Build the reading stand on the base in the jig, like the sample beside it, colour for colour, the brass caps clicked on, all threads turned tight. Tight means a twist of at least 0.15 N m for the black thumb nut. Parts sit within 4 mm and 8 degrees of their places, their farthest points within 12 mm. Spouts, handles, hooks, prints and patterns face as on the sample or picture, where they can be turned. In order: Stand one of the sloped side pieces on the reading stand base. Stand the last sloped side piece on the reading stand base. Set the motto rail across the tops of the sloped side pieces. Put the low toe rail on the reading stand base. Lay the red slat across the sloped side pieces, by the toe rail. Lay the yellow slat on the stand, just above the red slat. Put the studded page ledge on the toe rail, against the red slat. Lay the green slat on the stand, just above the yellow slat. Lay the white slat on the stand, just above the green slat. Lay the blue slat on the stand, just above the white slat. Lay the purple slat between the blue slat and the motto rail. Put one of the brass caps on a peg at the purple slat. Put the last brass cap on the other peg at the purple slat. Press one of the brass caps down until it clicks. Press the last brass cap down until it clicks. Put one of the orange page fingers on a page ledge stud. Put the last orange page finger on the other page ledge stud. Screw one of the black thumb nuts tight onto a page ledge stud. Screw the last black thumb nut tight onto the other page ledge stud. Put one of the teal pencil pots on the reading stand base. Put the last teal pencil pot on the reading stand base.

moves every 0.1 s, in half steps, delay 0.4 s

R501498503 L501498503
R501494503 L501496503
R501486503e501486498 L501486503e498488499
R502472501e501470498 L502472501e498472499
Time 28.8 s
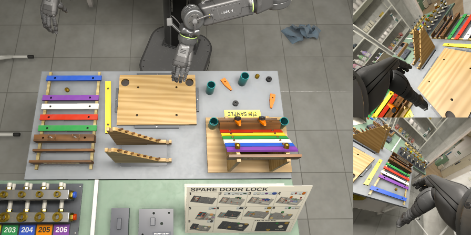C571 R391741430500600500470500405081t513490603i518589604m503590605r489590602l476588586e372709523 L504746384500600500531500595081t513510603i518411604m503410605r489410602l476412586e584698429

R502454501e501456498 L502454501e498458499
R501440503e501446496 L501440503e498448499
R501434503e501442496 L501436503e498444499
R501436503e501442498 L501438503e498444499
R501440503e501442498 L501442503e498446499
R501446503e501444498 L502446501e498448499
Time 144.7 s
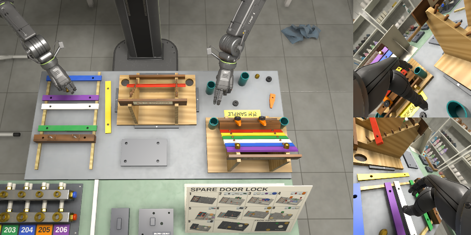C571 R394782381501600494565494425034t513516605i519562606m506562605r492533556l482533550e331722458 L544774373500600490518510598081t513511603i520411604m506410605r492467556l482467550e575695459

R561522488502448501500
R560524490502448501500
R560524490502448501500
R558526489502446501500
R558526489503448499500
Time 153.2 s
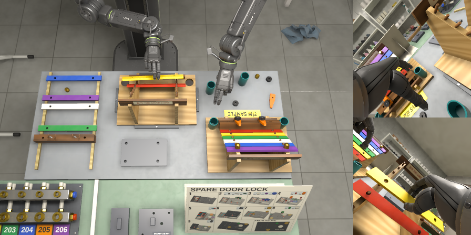C571 R483775390501572430503430428020t513522604i520555605m506555605r491536547l482535543e410766466 L544774373500600490518510598081t513511603i520411604m506410605r492467556l482467550e575695459

hold
hold
R497498501
R497498501501500503500e499496485
R496498501501500504500e497494478
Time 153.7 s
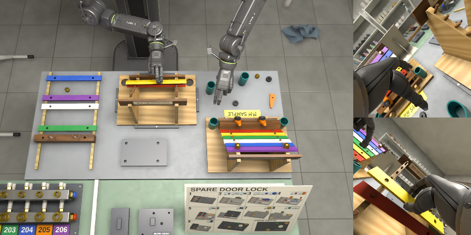C571 R485778387501571429501429429020t514522605i520555605m506555605r491536547l482535543e412764461 L544774373500600490518510598081t513511603i520411604m506410605r492467556l482467550e575695459

R496500499501500504500e496492473
R497502497501500504500e498492474
R496504492e498492474
R497506491e498492474
R497506491e500492475
R497508489t501518494m500495498e500490475
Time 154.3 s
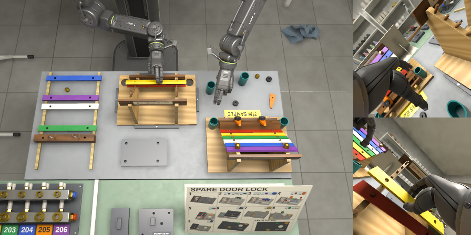C571 R485778387500571429502429429020t514522605i520555605m506555605r491536547l482535543e411763457 L544774373500600490518510598081t513511603i520411604m506410605r492467556l482467550e575695459

R499508489e500490475
R499508491e500490475
R498504493e501490477
Re501492484
R497500497
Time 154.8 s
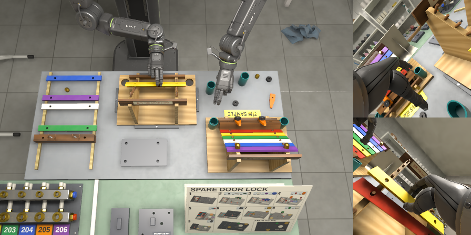C571 R485779385499571430503430429020t514522605i520555605m506555605r491536547l482535543e410762454 L544774373500600490518510598081t513511603i520411604m506410605r492467556l482467550e575695459

hold
Rt501517495
hold
hold
R499498504
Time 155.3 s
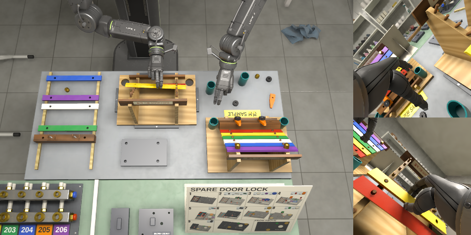C571 R485781384499571430503430429020t514522604i520555605m506555605r491536547l482535543e410761450 L544774373500600490518510598081t513511603i520411604m506410605r492467556l482467550e575695459

R498494506
R499490510
R497486516
R498484518
R498484520
R499486516
R498490512
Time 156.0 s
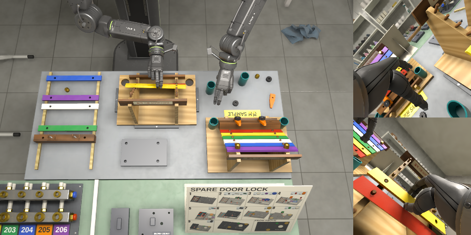C571 R485780384499571430503430429020t513522604i519555605m506555605r491536547l482535543e410761450 L544774373500600490518510598081t513511603i520411604m506410605r492467556l482467550e575695459

hold
R498496506
hold
hold
hold
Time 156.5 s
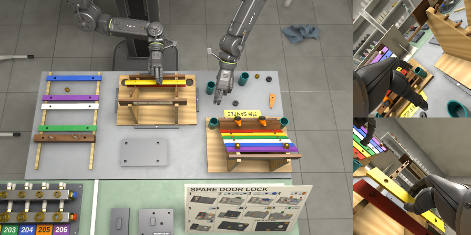C571 R485778387499571430503430429020t513522604i519555605m506555605r491536547l482535543e409761451 L544774373500600490518510598081t513511603i520411604m506410605r492467556l482467550e575695459

hold
R497500501501502498500
R497500501499502497500
R496502499499502496500
R497504497
R497506495
R498508493
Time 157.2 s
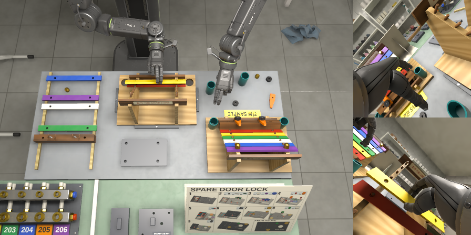C571 R485778387499571430503430429020t513522604i519555605m506555605r491536547l482535543e409761451 L544774373500600490518510598081t513511603i520411604m506410605r492467556l482467550e575695459

R499508491
R499508489
R497508489
R497506489
R498504493
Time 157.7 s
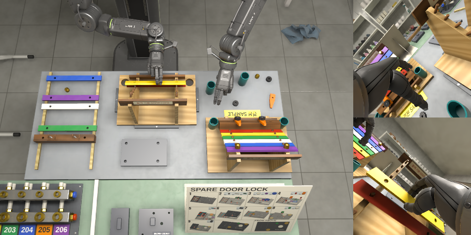C571 R485779386500571430501430429020t513522604i519555605m506555605r491536547l482535543e410761451 L544774373500600490518510598081t513511603i520411604m506410605r492467556l482467550e575695459

hold
R498502499
hold
hold
R497498501
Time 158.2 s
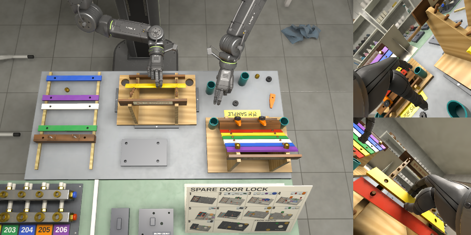C571 R485780384500571430501430429020t513522604i519555605m506555605r491536547l482535543e410761451 L544774373500600490518510598081t513511603i520411604m506410605r492467556l482467550e575695459

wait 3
Rt500509498i499495499m500497500
R498500499t500501500i500499500m500499500
Rt500499500i500501500m500501500
R497498501t500498500i500502500m500502500
R498496506t500497500i500502500m500502500
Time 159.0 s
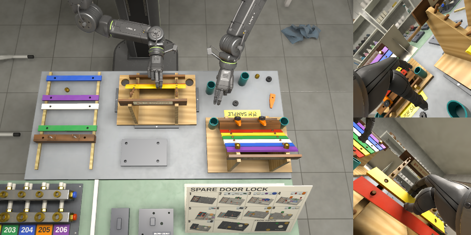C571 R485781384500571430501430429020t513522604i519555605m506555605r491536547l482535543e410761451 L544774373500600490518510598081t513511603i520411604m506410605r492467556l482467550e575695459

R498492508t500496500i500503500m500503500
R499484516t500490500i500508500m500508500r500500501l500500501
R496474526r500498505l501498503
R481460534t500496500l500498504
R460450533m499502500r500499503l500499502e466520533
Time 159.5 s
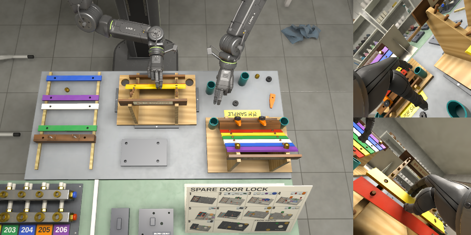C571 R485781384500571430501430429024t513521604i519557606m506557605r491536547l482535543e410761451 L544774373500600490518510598081t513511603i520411604m506410605r492467556l482467550e575695459

R429448519r500500502l500500501e447528555
R399454502r500500502l501500501e435530574
R376464480498502499500e426526575
R364474465r500500502l500500501e414514554
R360484452r500500502l500500501
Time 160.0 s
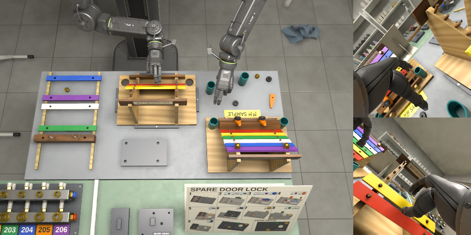C571 R483775388500571430501430429040t513513604i520565606m506565605r491534552l482533547e407762453 L544774373500600490518510598081t513511603i520411604m506410605r492467556l482467550e575695459

R363492444l500500501
R364498438l500500501
R367504435504500501500l500500501e399474483
R371510430513500500500e404468472
R373512424525500500500l501500501e410460459
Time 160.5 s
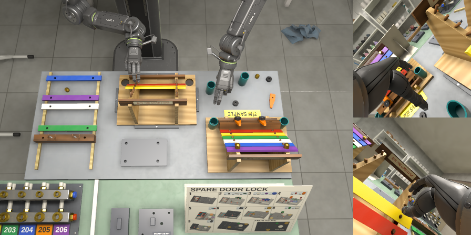C571 R461769385500571430500430429040t513513604i520565606m505566605r492534555l482533548e392767464 L544774373500600490518510598081t513511603i520411604m506410605r492467556l482467550e575695459

R377516419535502501500e420454449
R378520415544502501500e426446441
R380524414548500501500e435440433
R383528413551500499500e443436429
R385530411551500499500
